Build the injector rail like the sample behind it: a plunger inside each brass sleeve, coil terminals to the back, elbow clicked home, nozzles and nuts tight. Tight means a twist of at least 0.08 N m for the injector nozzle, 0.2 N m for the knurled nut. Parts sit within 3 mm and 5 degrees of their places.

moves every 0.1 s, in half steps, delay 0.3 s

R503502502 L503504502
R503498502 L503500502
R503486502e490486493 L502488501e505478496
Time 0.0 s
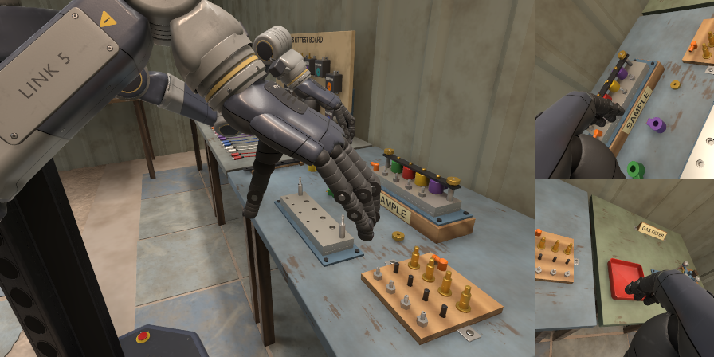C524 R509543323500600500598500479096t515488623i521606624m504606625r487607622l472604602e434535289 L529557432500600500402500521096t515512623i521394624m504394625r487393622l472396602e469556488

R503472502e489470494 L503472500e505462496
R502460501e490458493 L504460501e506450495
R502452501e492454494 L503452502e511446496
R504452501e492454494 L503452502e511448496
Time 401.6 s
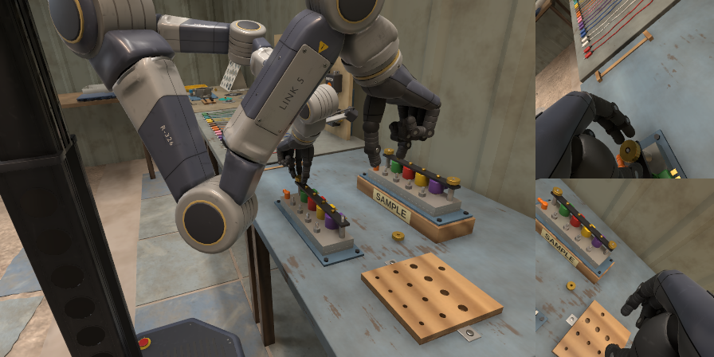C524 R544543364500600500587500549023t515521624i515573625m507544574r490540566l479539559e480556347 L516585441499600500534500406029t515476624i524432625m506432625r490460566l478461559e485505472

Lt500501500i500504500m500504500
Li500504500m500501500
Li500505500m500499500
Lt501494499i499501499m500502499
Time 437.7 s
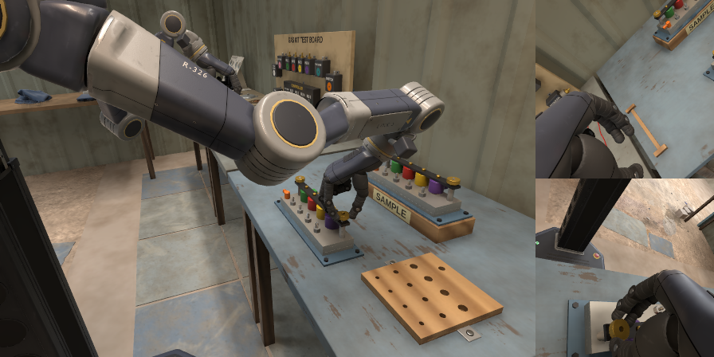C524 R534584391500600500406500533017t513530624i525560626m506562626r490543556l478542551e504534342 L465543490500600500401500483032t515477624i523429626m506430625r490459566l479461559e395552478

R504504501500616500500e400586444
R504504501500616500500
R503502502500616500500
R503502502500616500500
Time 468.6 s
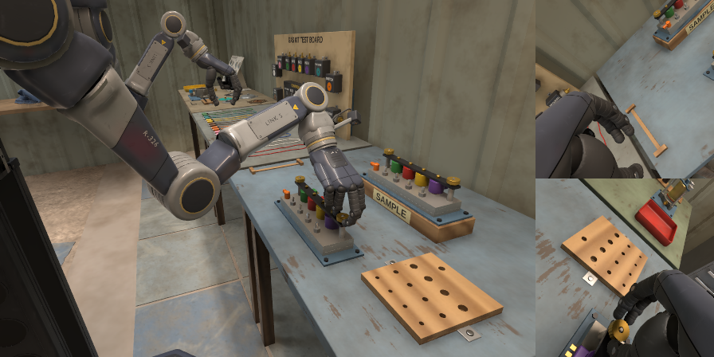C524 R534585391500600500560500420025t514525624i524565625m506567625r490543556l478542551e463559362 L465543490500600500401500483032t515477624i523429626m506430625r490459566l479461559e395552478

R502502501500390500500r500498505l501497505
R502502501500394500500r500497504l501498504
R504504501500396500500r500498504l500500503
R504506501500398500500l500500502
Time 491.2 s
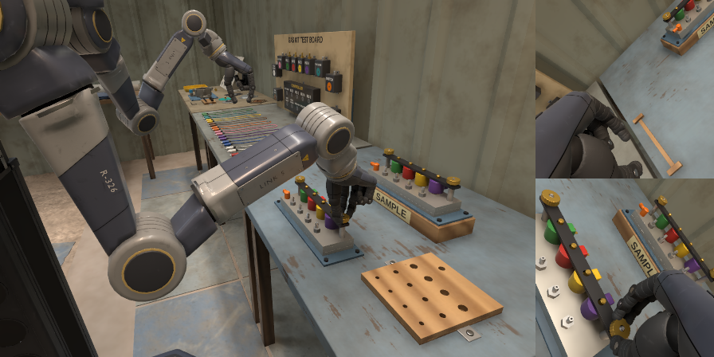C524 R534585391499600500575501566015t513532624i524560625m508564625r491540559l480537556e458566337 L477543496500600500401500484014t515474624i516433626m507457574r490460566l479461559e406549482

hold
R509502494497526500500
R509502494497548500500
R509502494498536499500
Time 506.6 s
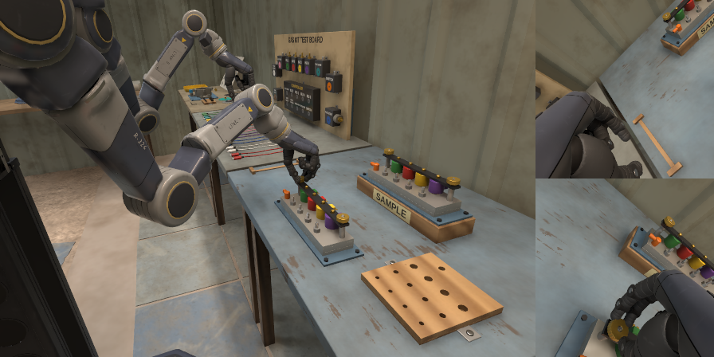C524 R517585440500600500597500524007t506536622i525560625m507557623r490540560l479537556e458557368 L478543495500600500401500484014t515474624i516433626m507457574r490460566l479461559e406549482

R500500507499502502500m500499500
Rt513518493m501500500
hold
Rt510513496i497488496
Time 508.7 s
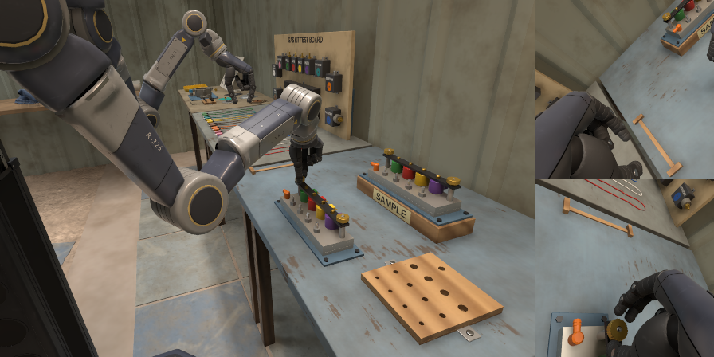C524 R516585441500600500518500598029t515525624i524568625m506569625r490540565l478539559e471557360 L478543495500600500401500484014t515474624i516433626m507457574r490460566l479461559e406550482

hold
Ri500494500m500495500
Rt500503500m500495500
Rt500503501i500499500m500495500
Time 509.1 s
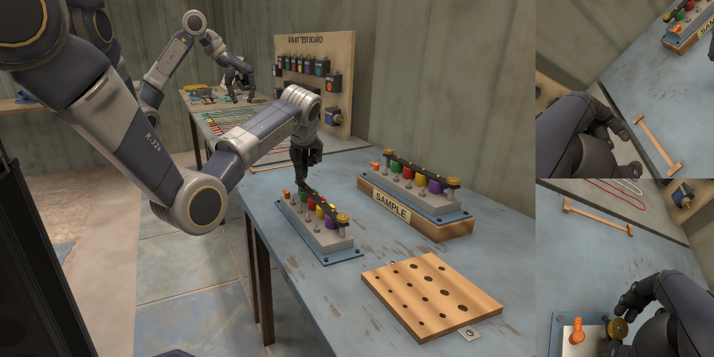C524 R516585441500600500519500598023t515528624i524565626m506565625r490540566l478539559e471557359 L478543495500600500401500484014t515474624i516433626m507457574r490460566l479461559e406550482

Rt500499501m500497500
Rt501511497i499492498m500495497r500500499
Rt503526490i498484495m499488494r500500497l501500498
Rt503530487i497482494m499486493
Ri497484494r500500497l501501497
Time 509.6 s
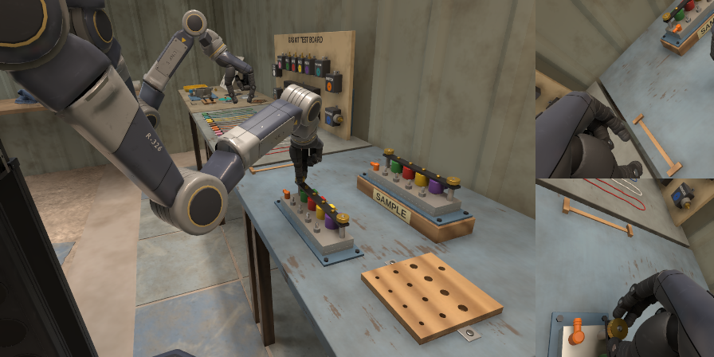C524 R516585441500600500519500598019t515529625i524564626m506562626r490540566l478539559e471557359 L478543495500600500401500484014t515474624i516433626m507457574r490460566l479461559e406550482

Rt503530487i496482493m499485493r500500497l501500497
hold
Rt504531487i497481493m500484493r499500497l500500498
Rt504531486l501498500
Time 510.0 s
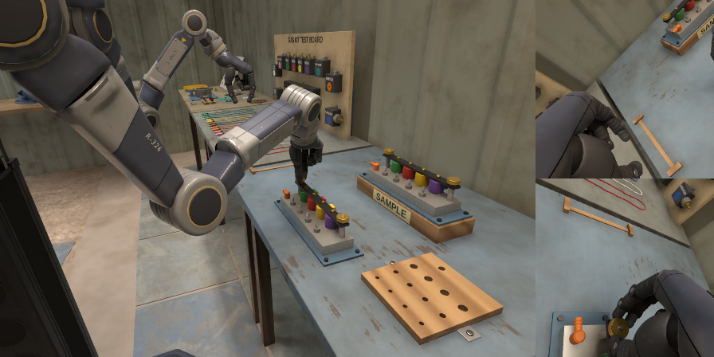C524 R516585441500600500519500598015t515532624i524562626m506561625r491540562l479539556e471557359 L478543495500600500401500484014t515474624i516433626m507457574r490460566l479461559e406550482

Rm500485493
hold
hold
Ri495483493
hold
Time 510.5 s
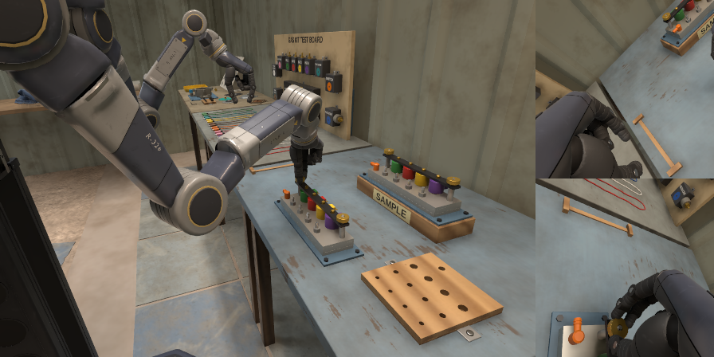C524 R516585441500600500519500598014t515532624i526561625m505560625r490540560l480537555e471557359 L478543495500600500401500484014t515474624i516433626m507457574r490460566l479461559e406550482

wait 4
R506504502500546500500
R507504500500586500500e442524494
R508502499501568498500
hold
R511502498500508500500
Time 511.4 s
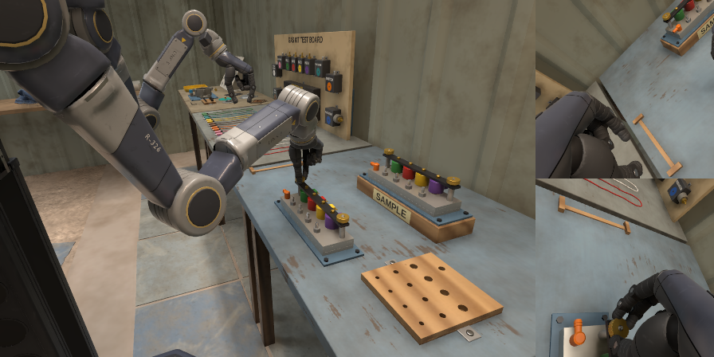C524 R516585441500600500539501592014t512532624i524560625m505560625r490540560l480537555e466559359 L478543495500600500401500484014t515474624i516433626m507457574r490460566l479461559e406550482

Rt511530487
hold
R508502499498504499500
R508502499498524499500
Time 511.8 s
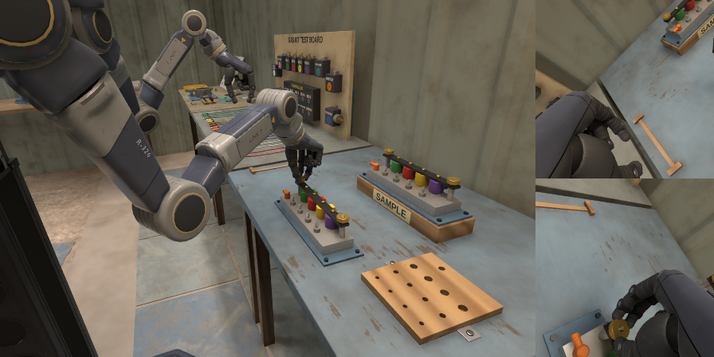C524 R516585441500600500558500582013t509532623i524561625m505560625r490540560l480537555e464560360 L477543495500600500401500484014t515474624i516433626m507457574r490460566l479461559e406550482

R507502498500544500500
R504502501500536500500
hold
hold
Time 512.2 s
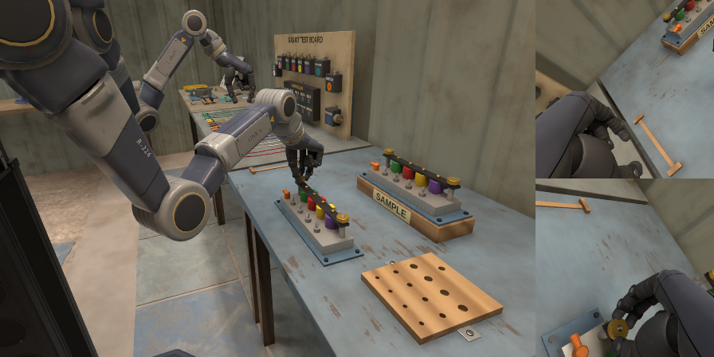C524 R517585441500600500567500574012t510533623i524561625m505557624r490540560l480537555e463560360 L478543495500600500401500484014t515474624i516433626m507457574r490460566l479461559e406550482

hold
R504502501500526500500
R503502500500546500500
R504502501500534500500
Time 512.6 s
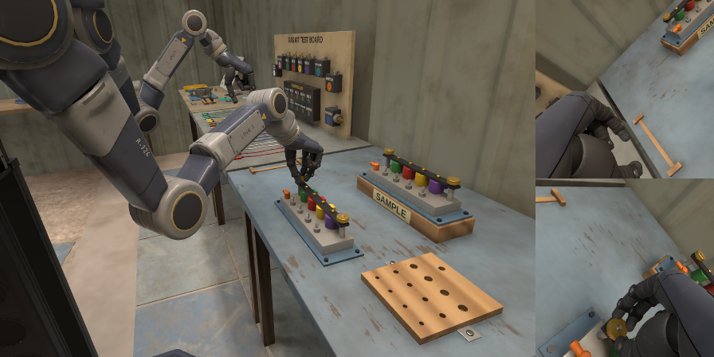C524 R517585441500600500575500567011t509533623i525561625m505557624r490540560l480537555e462560361 L478543495500600500401500484014t515474624i516433626m507457574r490460566l479461559e406550482

R504502501
R503502500499504502500
hold
hold
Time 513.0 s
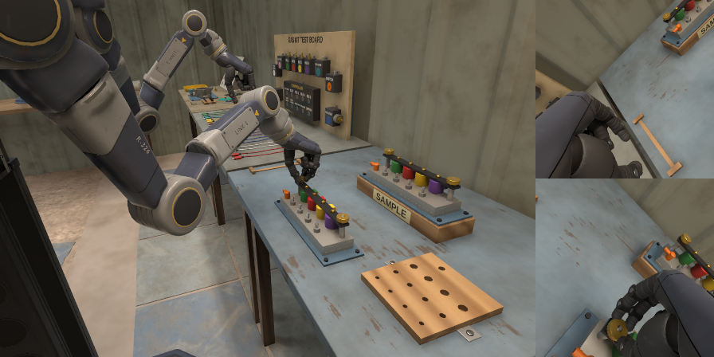C524 R517585441500600500587500549010t506534622i525560625m505557624r490540560l480537555e461559363 L478543495500600500401500484014t515474624i516433626m507457574r490460566l479461559e406550482

R503502500498526499500
R503502500498546499500
R499502504500534500500
Rt513524490m500499500
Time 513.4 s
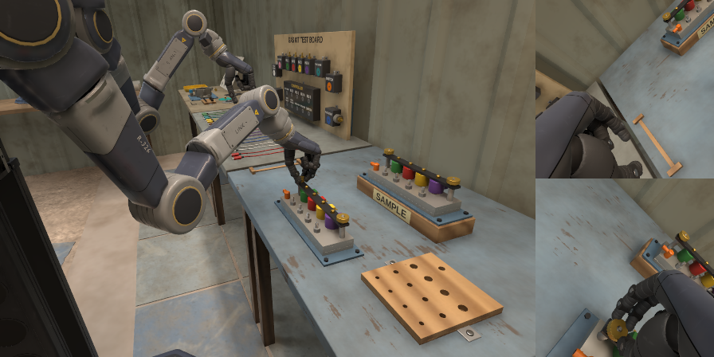C524 R517585441500600500589500546009t506534622i525561625m505557624r490540560l480537555e461559364 L478543495500600500401500484014t515474624i516433626m507457574r490460566l479461559e406550482

Ri497482493
Rt513523490m500500501
Rt510517493i497487495l500500501
R499502512t503506499i498496499l500500501
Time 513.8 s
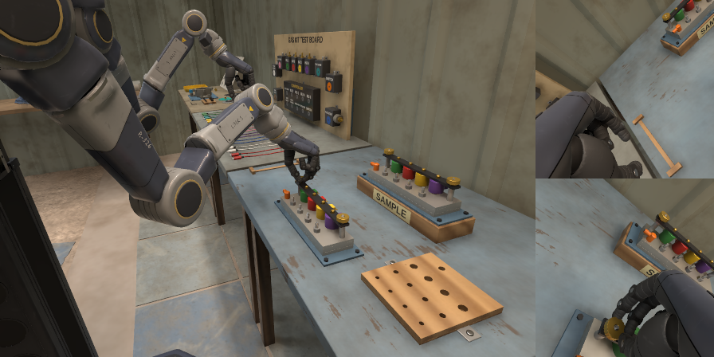C524 R517585440501600500596499526003t507538621i524561625m505550621r490540560l480537555e461558366 L478543495500600500401500484014t515474624i516433626m507457574r490460566l479461559e406550482

R498502513500496503500t500499500i499501500m500500499l501500500
R499502512500492503500t500498500i499502500m500502499l501500500
R497502510500482500500t501497500i499503500m500504500
R497502510500454500500t502496500i500504500m500505500
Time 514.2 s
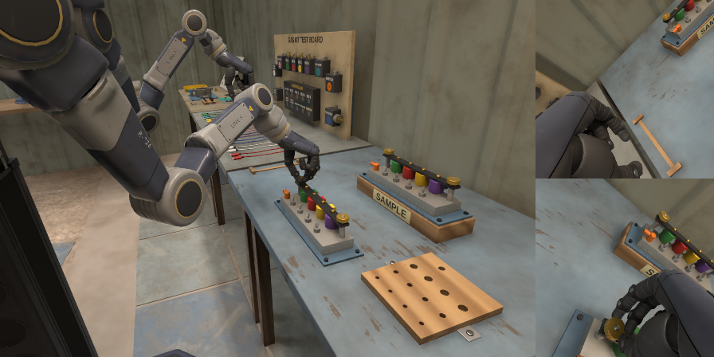C524 R517585440500600500596500527005t505536622i525561626m505551622r490540560l479537556e461558366 L478543495500600500401500484014t515474624i516433626m507457574r490460566l479461559e406550482

R498502509502424501500t506491502i500508500m500515503r500500502l500500501
R500502510502406501500t508491502m501519504r500501503
R499500512502406501500i499503500m501522506r500500504
R501502506501438498500t504497501m502508502r500501503l500501501
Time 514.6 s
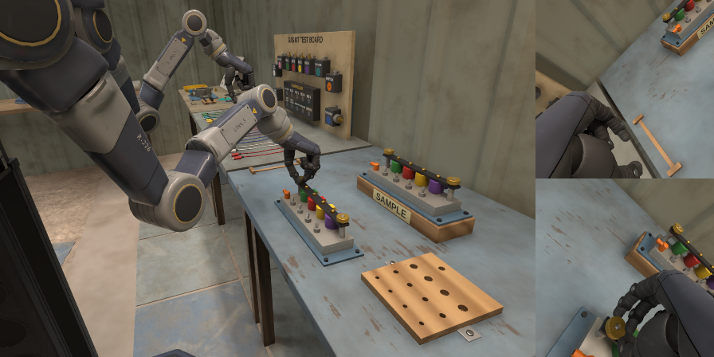C524 R517585440500600499584501555013t507532622i524566626m505553620r490540560l479537556e462559362 L478542495500600500401500484014t515474624i516433626m507457574r490460566l479461559e406550482

Ri500498500m501500501r500500502
Ri500499500m500496500r500500502l500501501
Rl500500501
Rt501504500i500495500m500496500r500500502l500501502
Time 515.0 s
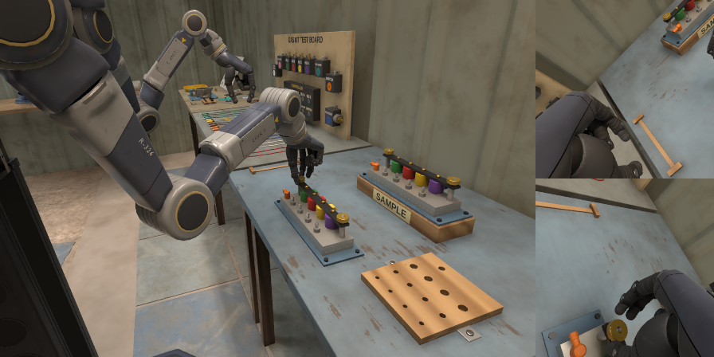C524 R517585441501600500551500586031t514525624i524569626m507572625r490541564l479538557e465559360 L478543495500600500401500484014t515474624i516433626m507457574r490460566l479461559e406550482

Rm500495500r500500501
Rt501504500i500494500m500495500
Rt500499500i500494500m500495500
Ri500494500m500495500
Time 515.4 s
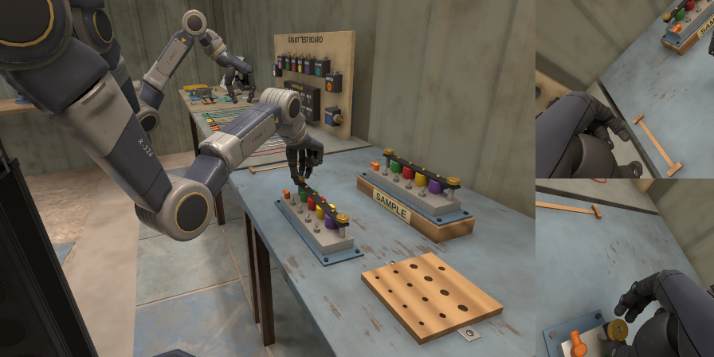C524 R516585441501600500551500586024t515527624i524566626m506567625r490540566l478539559e465559359 L478543495500600500401500484014t515474624i516433626m507457574r490460566l479461559e406550482

Ri500499500m500495500
Rm500495500
Rt501501500i499496499m500499499
Rt502516496i498489497m500493496r500500498l501500499
Rt503530489i497482493m499486492r500500497l501500497
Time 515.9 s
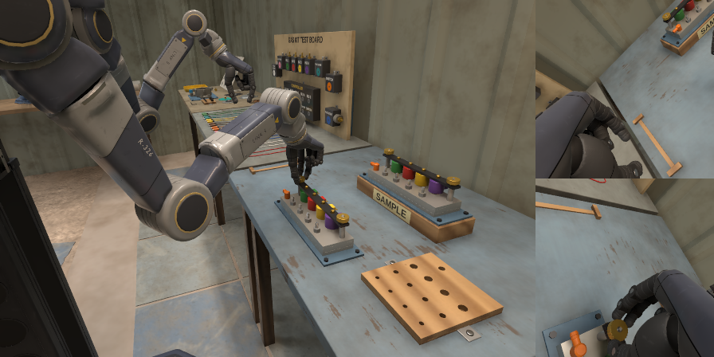C524 R517585441501600500551500586020t515526624i524562626m506560626r490540566l478539559e465559359 L478543495500600500401500484014t515474624i516433626m507457574r490460566l479461559e406550482

Rt505542480i496476489m499480489
Rt505537482i496478490m499482490r500500497
Rt507538482i496476490m500482491r500500497l501501497
Rt508539481i498475489m502482491
Rm499481490r500500497
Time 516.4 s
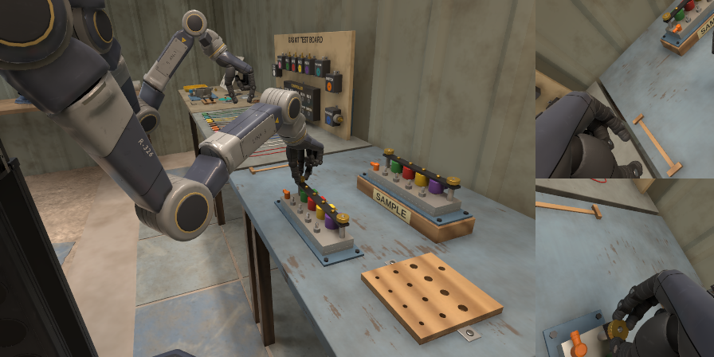C524 R516585441500600500551500586014t513530623i521560626m503558624r490540563l479539557e465560359 L478543495500600500401500484014t515474624i516433626m507457574r490460566l479461559e406550482

Rt506536483i494477490m501484492l501497501
R502504501m500483491
Rm502487493
Ri489478490m501489494
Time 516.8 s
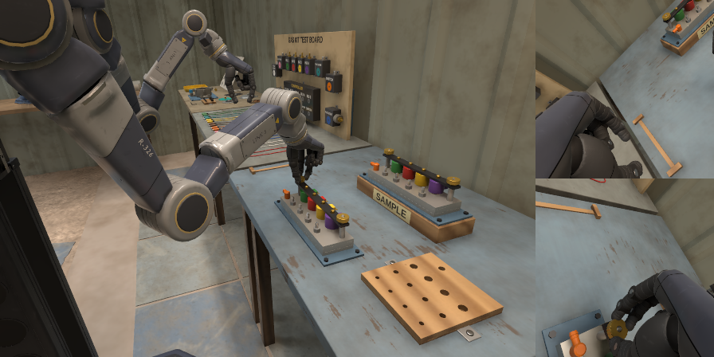C524 R517585441501600500551500586012t514531623i526560626m503556624r490540560l480539554e465560359 L478543495500600500401500484014t515474624i516433626m507457574r490460566l479461559e406550482

Rt506533484i489481491m502490494
Rm501493496l501500500
hold
hold
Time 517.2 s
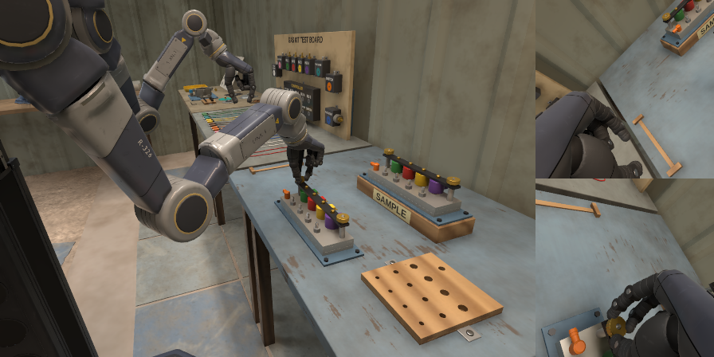C524 R517585440501600500551500586012t515532623i523563627m505555624r490540560l480537555e465560359 L478543495500600500401500484014t515474624i516433626m507457574r490460566l479461559e406550482

Rl500500501
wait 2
R500502507500542503500e455506517
R499504504500584503500
R499502504500568500500i504475490
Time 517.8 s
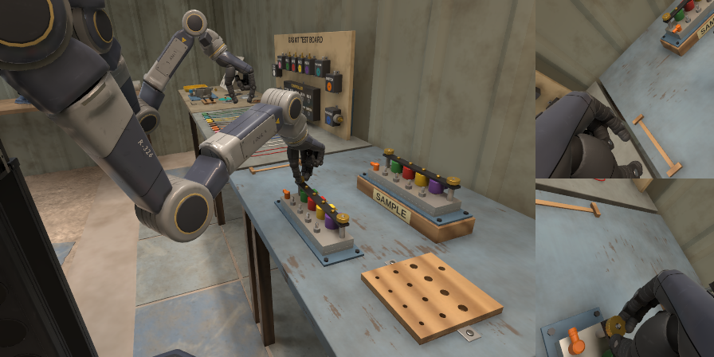C524 R517585440501600500551500586012t515533623i516563626m505555623r490540560l479537556e465560359 L478543495500600500401500484014t515474624i516433626m507457574r490460566l479461559e406550482

R502502504500530500500
R501502506
R500502507500500500500t511529486m500495498
Rt509524489i499478491m500498499
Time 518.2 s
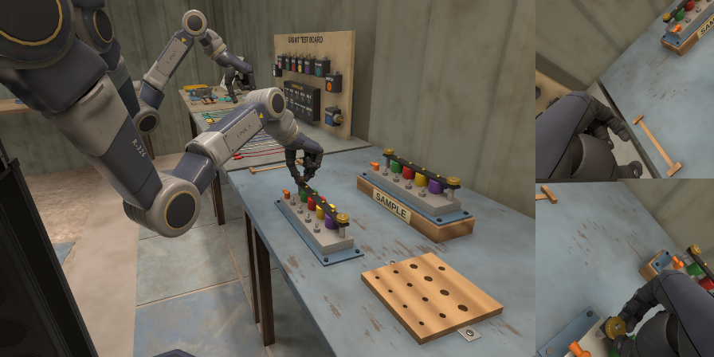C524 R517585440500600500582500558009t509535622i519562626m505555623r490540560l479537556e459560363 L477543495500600500401500484014t515474624i516433626m507457574r490460566l479461559e406550482

R497502510500498500500t504510496i499491497m500501500
R496502512500496500500t500499500i499500500m500502501
R496502512500492500500t500498500i499502500m500503501
R497502510500490500500t501497500i499503500m500504501
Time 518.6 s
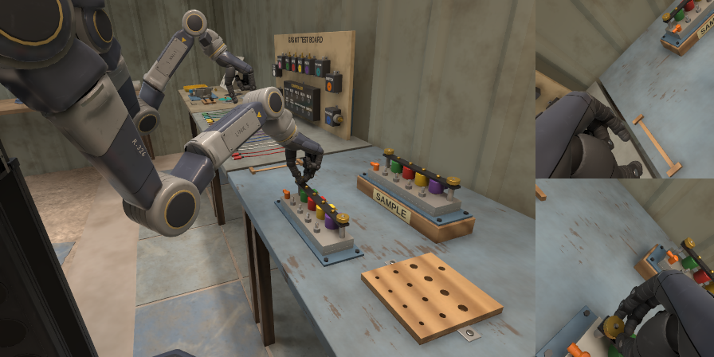C524 R517585440500600500583500556006t509536621i522562626m505551621r490540560l479537556e459560363 L478543495500600500401500484014t515474624i516433626m507457574r490460566l479461559e406550482

R497502510502482501500t501497500i499504500m500506501
R497502510502472501500t503492501i501507499m500514502r500500502l500501501
R497502510500478500500t505490502i502504499m501517503
Rt505494502i503502499m502517503
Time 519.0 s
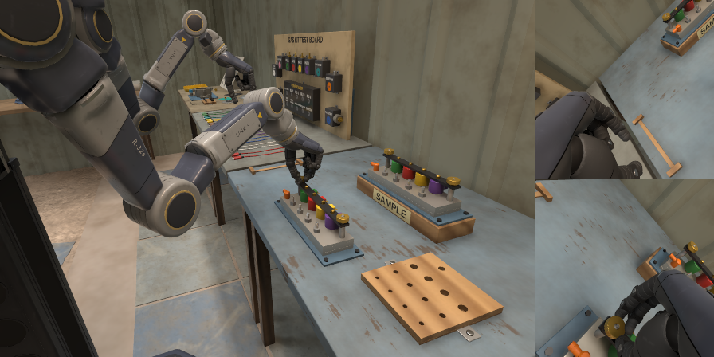C524 R517585440500600500578500563013t509532621i520566627m505554622r490540560l479537556e459560363 L478543495500600500401500484014t515474624i516433626m507457574r490460566l479461559e406550482

R503502502500498500500i502499500m502508502r500500502l500501501
Rt502500501m501500501r500500502
Rt501502501i501497500m500498500r500500504l500501503
Rt501504501i501494500m499494500l500501502
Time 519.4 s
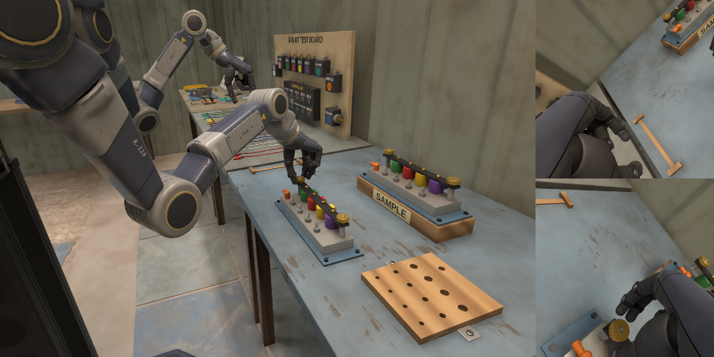C524 R516585441500600500571500570032t514524624i523570626m507573625r490540562l479538557e460560363 L477543495500600500401500484014t515474624i516433626m507457574r490460566l479461559e406550482

R503504502i500494500m500494500
Rt500505500i500494500m500495500
Rt500505500i500493500m500494500
Rt500500499i500498500m500494500
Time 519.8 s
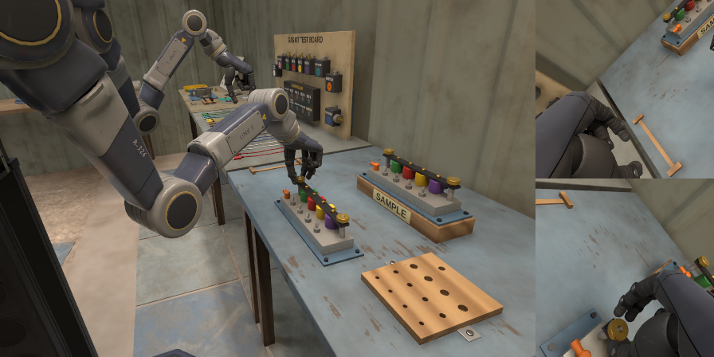C524 R516585441500600500571500570024t515527625i524564626m506567626r490540566l479539559e460560362 L478543495500600500401500484014t515474624i516433626m507457574r490460566l479461559e406550482

hold
Rt500506498i499494498m500498499
Rt502524493i498486495m499491495r500500498l500500498
Rt504535487i497481493m499486493r500500497l501500497
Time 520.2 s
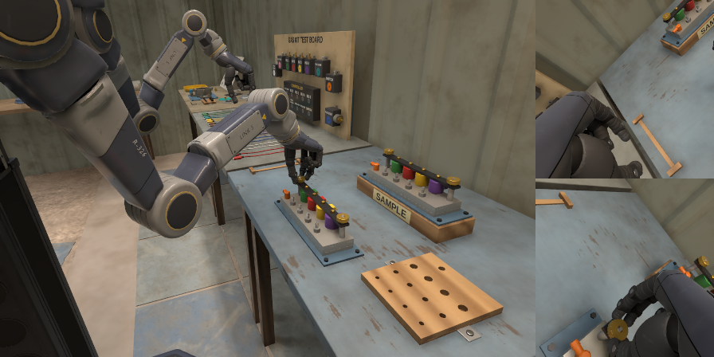C524 R517585441500600500571500570020t515527624i524562626m507562626r490540566l479539559e460560363 L478543495500600500401500484014t515474624i516433626m507457574r490460566l479461559e406550482

Rm499486493
Rt503534486i496481493m499485493r500500497l501501497
Rt504537482i495479491m499483491r500500497
Rt504541480i495477490m499482491l500500498
Rt505542478i494476489m500482490r500500497l500500498
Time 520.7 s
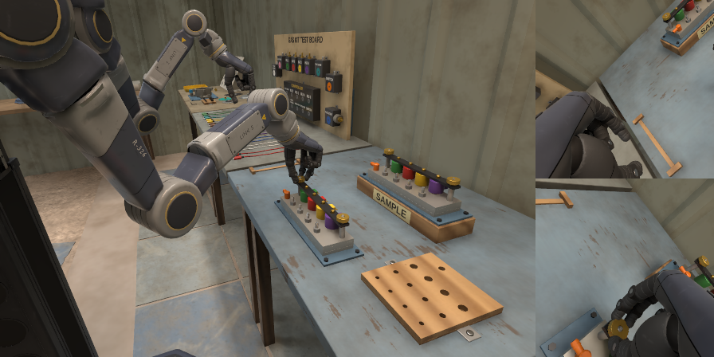C524 R516585441500600500571500570015t516531624i525560626m506561625r490540563l479539557e460560362 L478543495500600500401500484014t515474624i516433626m507457574r490460566l479461559e406550482

Rl502497501
Ri501483494
Ri494486495
Rm500483491
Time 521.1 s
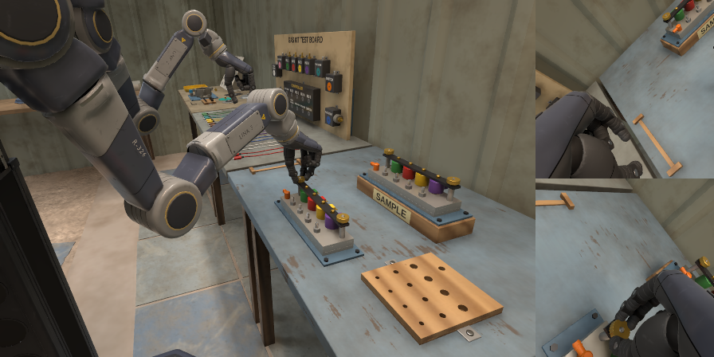C524 R516585441500600500571500570014t515531624i523560626m504559624r490540560l479540554e460560362 L477543495500600500401500484014t515474624i516433626m507457574r490460566l479461559e406550482

Ri495484494
Rm500486493
hold
hold
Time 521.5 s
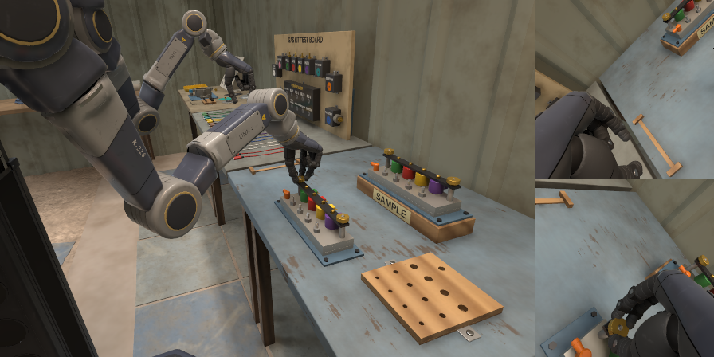C524 R516585441500600500571500570014t516532624i525561627m506560625r491540559l480537556e460560362 L477543495500600500401500484014t515474624i516433626m507457574r490460566l479461559e406550482

hold
hold
R506504502499546502500e473500513
R507504500499586502500
R507504500501568498500
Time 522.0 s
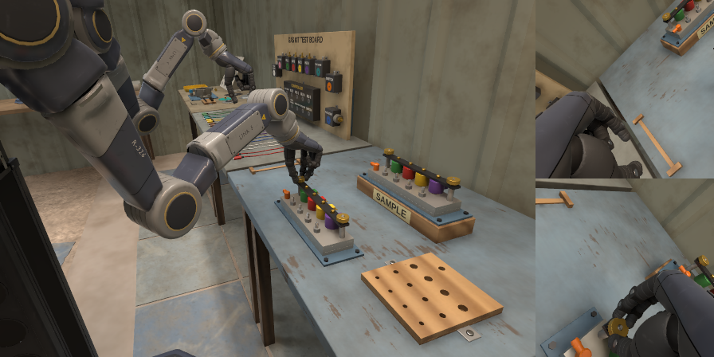C524 R516585441500600500571500570014t516532624i523562627m506560625r491540559l480537556e460560362 L477543495500600500401500484014t515474624i516433626m507457574r490460566l479461559e406550482

R510504497500530497500
hold
hold
R511504496499528502500l499500500
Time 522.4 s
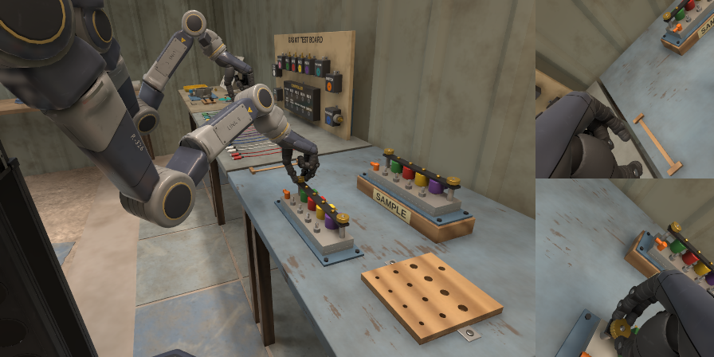C524 R516585441500600500594500535013t508534623i524561626m506563625r491540559l480537556e456558368 L477543496500600500401500484014t515474624i516433626m507457574r490460566l479461559e406549482

R511504496499548502500
R509504494498538499500
Rt516538480i497491497
Rt518538481i498492498
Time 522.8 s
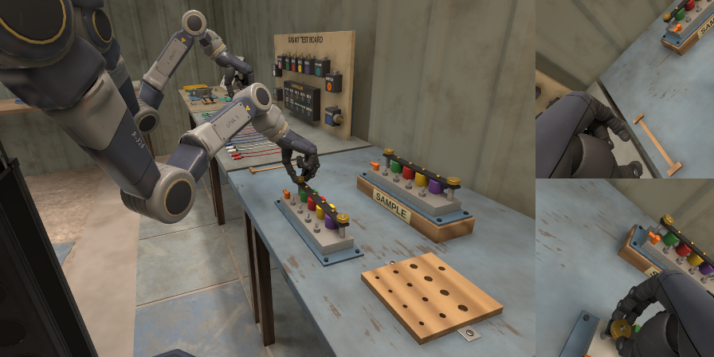C524 R516585442500600501598500519012t505534622i524559626m506564625r491540559l479537555e456556371 L477543496500600500401500484014t515474624i516433626m507457574r490460566l479461559e406549482

Rt518537481m499481492
R510502493499502502500t514529488i498493498m499486494
R508502499499494502500t502510497i499495499m499496499
R509502502499486502500t496499499i500498499m499502500
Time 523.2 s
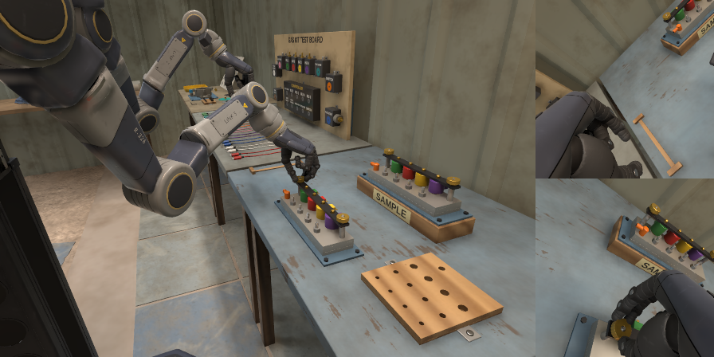C524 R516585441501600500599499513013t508535623i524562627m507563625r491540559l479537555e456556371 L477543495500600500401500484014t515474624i516433626m507457574r490460566l479461559e406549482

R509502502500482500500t496498499i499500499m500503500
R507504500500480500500t497498499i499502499m500505500
R504504501500482500500t499498499i499503499m500506500
R503502502500488500500t505492501i500509499m500508500r500500503l500501501
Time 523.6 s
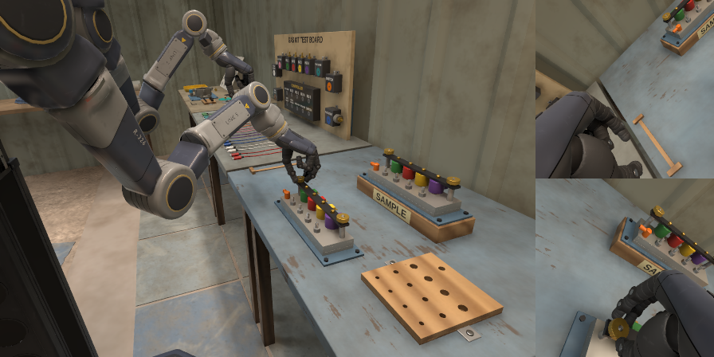C524 R516585441500600500598500521017t505531623i524562627m507564625r491540559l479537555e457557370 L478543495500600500401500484014t515474624i516433626m507457574r490460566l479461559e406549482

R502490501500514500500t508492502i500507499m500504500r500500504l500501503
R505472494500538500500t508494502m500501500r500499503
R507446478500528500500t506498501i500501500r500500502l500501502
R512422454499506502500r500500502
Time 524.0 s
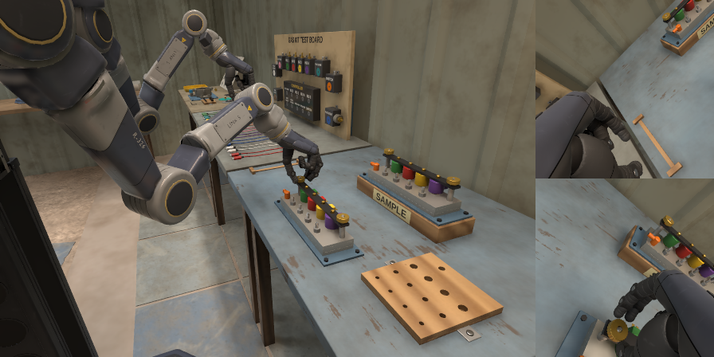C524 R517584441500600500597500525031t508525623i524569625m507572625r491540561l479537557e457557369 L478543495500600500401500484014t515474624i516433626m507457574r490460566l479461559e406549482

R518406419499494502500l500501501
R522400389499490502500r500500502
R525400372499486502500
R526406367497484500500r499500502
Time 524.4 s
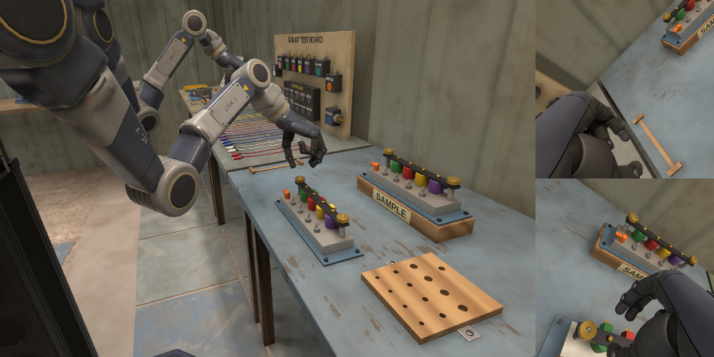C524 R518567430500600500599500515033t514523624i524571625m507571625r491540564l478538559e458556370 L478543495500600500401500484014t515474624i516433626m507457574r490460566l479461559e406549482

R527424366497486500500t501500500e521500488
R528446364499486502500e523500485
R527474363499484502500e525506473
R527494363498484499500
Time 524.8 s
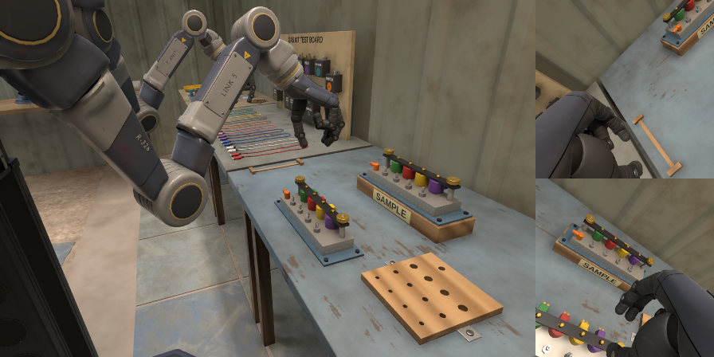C524 R523547402500600500597500525033t514523624i524570625m507571625r490540566l478539559e463557367 L478543495500600500401500484014t515474624i516433626m507457574r490460566l479461559e406549482

R527502366498486499500
R526500370497488500500e531496475
R523500398497490500500e524478525
R518502429500492500500e517458575
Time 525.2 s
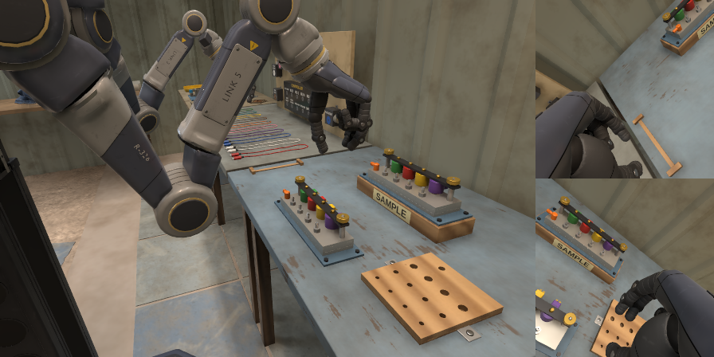C524 R528543372500600500593500536033t515523624i524570625m507571625r490540566l478539559e469558360 L478543495500600500401500484014t515474624i516433626m507457574r490460566l479461559e406550482

R512504447499494502500e519444589
R511504448497494500500e530436574
R514504438497494500500e546426559
R517504416499492502500e575402543
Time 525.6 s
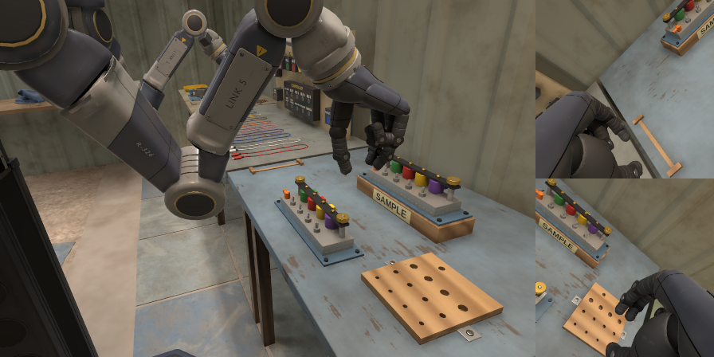C524 R532542354500600501591500541033t515523624i524570625m507571625r490540566l478539559e474550371 L478543495500600500401500484014t515474624i516433626m507457574r490460566l479461559e406550482

R519504407499490502500e591392518
R515504429498490499500e574420495
R510502456e547454487
R504502481497498500500e523480489
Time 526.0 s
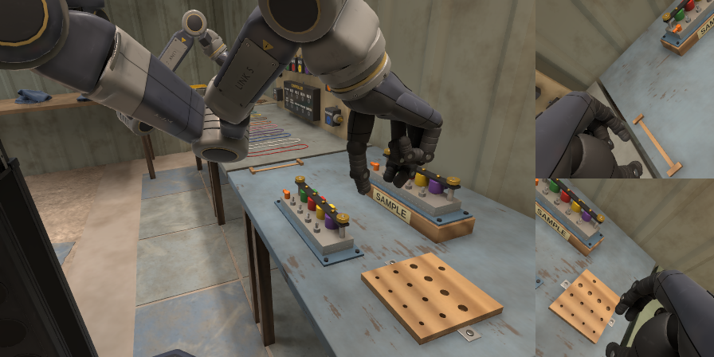C524 R535543337500600501588500547033t515523624i524570625m507571625r490540566l478539559e488530380 L478543495500600500401500484014t515474624i516433626m507457574r490460566l479461559e406549482

hold
hold
R504502501
hold
